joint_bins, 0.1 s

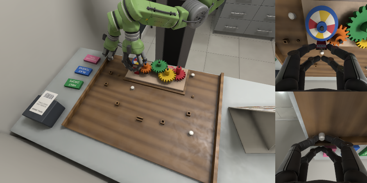R joints 2 -52 63 91 18 -124 36, 323 -314 37, 0 -42 -91, 100 0 0, 13, tips 18 -12 146, 18 17 146, -18 5 147, -18 -6 147. L joints -45 -6 56 66 119 138 79, 427 -101 101, 18 1 -98, 0 100 1, 26, tips 19 21 147, 18 -21 147, -18 -8 142, -18 8 142. Torso joints 712. Base. Camera 838 122 596, -48 -26 -84, -35 93 -9

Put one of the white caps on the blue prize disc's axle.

128 128 128 128 128 128 128 0 128 128 128 128 128 128 128 128 128 128 128 128 128 128 128 128 128 128 128 59 128 130 128 128 128 128 128 128 128 128 128 128 128 128 128 128
